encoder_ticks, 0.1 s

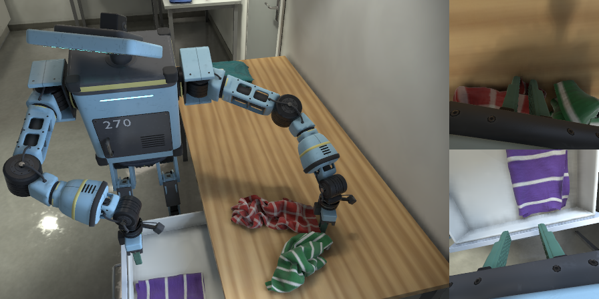R joints 94 13 -104 85 81 -73 -17, 462 -27 860, 0 0 -100, 100 2 0, 48. L joints 77 66 -94 53 -79 58 -122, 429 638 793, 3 -1 -100, 96 -29 4, 16. Torso joints 487. Base. Camera 1215 105 1893, -75 15 -64, 20 98 0
3118,2199,870,3012,2965,1214,1855,48,2924,2801,977,2656,1146,2707,657,16,487,0,0,2048

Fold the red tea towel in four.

3118,2197,870,3009,2965,1214,1854,48,2922,2784,977,2633,1149,2712,650,13,487,0,0,2048
